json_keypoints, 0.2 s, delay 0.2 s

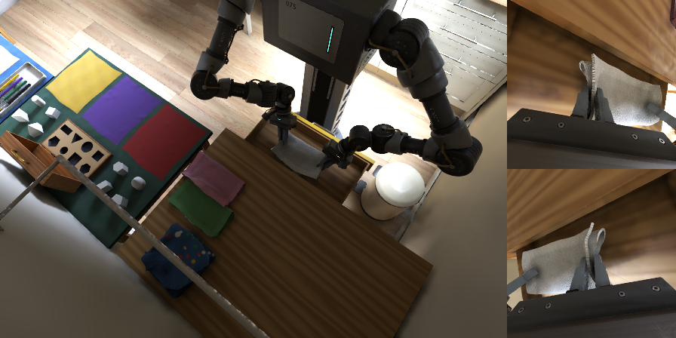R 280 20 776, 48 35 -81, 0 -92 -40, 12. L 284 214 775, 47 -34 -81, 0 -92 39, 12. Base. Camera 775 355 1949, -25 -28 -93, -61 79 -8
{"right": {"points": [223.3, -21.8, 873.0, 280.3, 34.8, 782.5, 280.4, 5.7, 769.9]}, "left": {"points": [227.0, 254.8, 872.5, 283.6, 198.7, 781.3, 283.4, 228.5, 768.7]}, "base": [0.0, 0.0, 0.000]}

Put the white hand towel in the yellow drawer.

{"right": {"points": [225.9, -21.8, 842.0, 282.2, 32.2, 749.8, 282.2, 7.0, 739.1]}, "left": {"points": [227.5, 255.2, 842.8, 283.8, 201.0, 750.7, 283.7, 227.0, 739.6]}, "base": [0.1, 0.0, 0.000]}
